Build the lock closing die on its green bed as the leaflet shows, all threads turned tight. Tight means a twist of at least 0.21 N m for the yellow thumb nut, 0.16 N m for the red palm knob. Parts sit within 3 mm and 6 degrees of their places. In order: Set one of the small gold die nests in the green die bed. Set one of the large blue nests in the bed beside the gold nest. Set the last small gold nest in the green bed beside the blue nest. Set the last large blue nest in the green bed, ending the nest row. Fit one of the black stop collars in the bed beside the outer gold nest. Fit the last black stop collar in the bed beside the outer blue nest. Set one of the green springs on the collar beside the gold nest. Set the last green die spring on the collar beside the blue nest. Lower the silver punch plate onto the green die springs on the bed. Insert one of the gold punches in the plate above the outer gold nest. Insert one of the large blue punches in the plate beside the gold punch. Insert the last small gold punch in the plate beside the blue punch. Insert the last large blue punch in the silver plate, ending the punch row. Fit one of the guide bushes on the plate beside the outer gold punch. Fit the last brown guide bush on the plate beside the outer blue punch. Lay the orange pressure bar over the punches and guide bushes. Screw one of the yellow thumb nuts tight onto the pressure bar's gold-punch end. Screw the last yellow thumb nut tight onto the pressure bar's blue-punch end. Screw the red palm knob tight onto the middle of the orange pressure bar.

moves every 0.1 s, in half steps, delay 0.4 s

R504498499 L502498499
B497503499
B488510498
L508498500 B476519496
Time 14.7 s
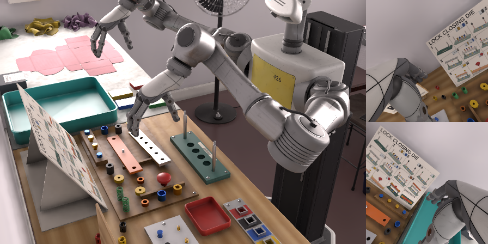C532 R443641596500600500412500452104t509490633i525612635m507613635r489613631e478636680 L484646486500600500588500548104t509510633i525388635m507387635r489387631e567631441

B466527494
R513490499 B460533493
B457536492
B457535492
B461532493
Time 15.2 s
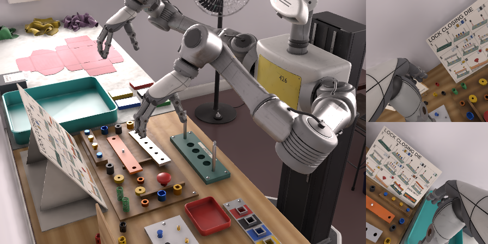C532 R449642595501600500412501453104t509490633i525612635m507613635r489613631e485636679 L489647486501600500588499547104t509510633i525388635m507387635r489387631e573630440

B469526494
B479517496
B490508498
hold
L495500503
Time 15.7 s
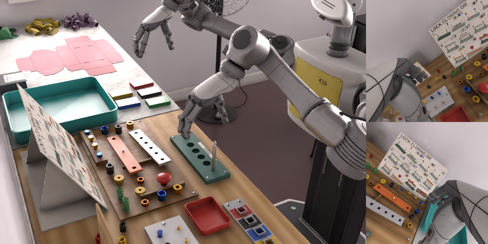C532 R482640594500600500410500456104t509490633i525612635m507613635r489613631e517636677 L519646483500600500590500545104t509510633i525388635m507387635r489387631e597631435

hold
hold
hold
hold
hold
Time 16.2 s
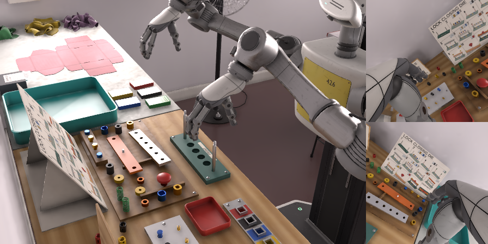C532 R485641594501600500410501456104t509490633i525612635m507613635r489613631e524636676 L521647482501600500590499544104t509510633i525388635m507387635r489387631e603631434

hold
hold
hold
hold
Rr499483501
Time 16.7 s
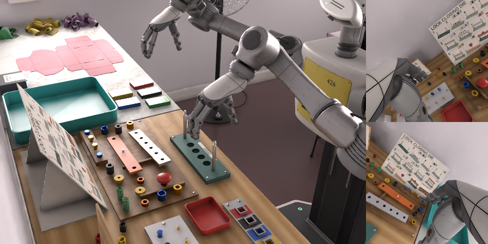C532 R486641594500600500410500456104t509490633i525612635m507613635r489613631e525636676 L522646482500600500590500544104t509510633i525388635m507387635r489387631e603631434

Rr499454491
Ri501500500r500434460
Rr501449443
Rr502478451
hold
